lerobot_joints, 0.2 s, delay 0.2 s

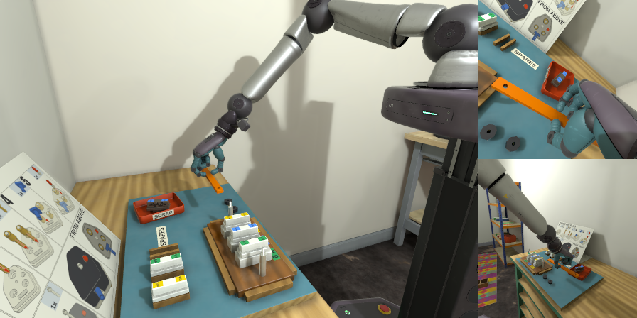R joints 55 75 39 84 -33 8 -33, 601 -190 869, -1 0 -100, 96 27 0, 6, tips 18 32 106, 19 61 108, 6 45 63, -10 43 56, -22 42 51. Torso joints 827. Camera 566 554 1180, -8 -94 -33, -100 8 -1
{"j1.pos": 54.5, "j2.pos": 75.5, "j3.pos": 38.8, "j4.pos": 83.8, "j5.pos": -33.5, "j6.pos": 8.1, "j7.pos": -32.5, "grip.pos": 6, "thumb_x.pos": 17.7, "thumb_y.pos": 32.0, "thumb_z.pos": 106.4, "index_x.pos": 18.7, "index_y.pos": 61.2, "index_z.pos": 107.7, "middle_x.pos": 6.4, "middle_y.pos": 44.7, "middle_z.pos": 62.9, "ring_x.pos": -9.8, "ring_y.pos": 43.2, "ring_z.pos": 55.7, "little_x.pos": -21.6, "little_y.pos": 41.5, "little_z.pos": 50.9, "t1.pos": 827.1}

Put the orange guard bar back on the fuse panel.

{"j1.pos": 50.7, "j2.pos": 71.3, "j3.pos": 35.3, "j4.pos": 89.5, "j5.pos": -30.6, "j6.pos": 4.3, "j7.pos": -27.7, "grip.pos": 0, "thumb_x.pos": 18.0, "thumb_y.pos": 40.7, "thumb_z.pos": 102.3, "index_x.pos": 19.3, "index_y.pos": 52.6, "index_z.pos": 103.9, "middle_x.pos": 6.4, "middle_y.pos": 44.7, "middle_z.pos": 62.8, "ring_x.pos": -10.0, "ring_y.pos": 43.5, "ring_z.pos": 55.5, "little_x.pos": -21.3, "little_y.pos": 41.5, "little_z.pos": 50.9, "t1.pos": 827.2}
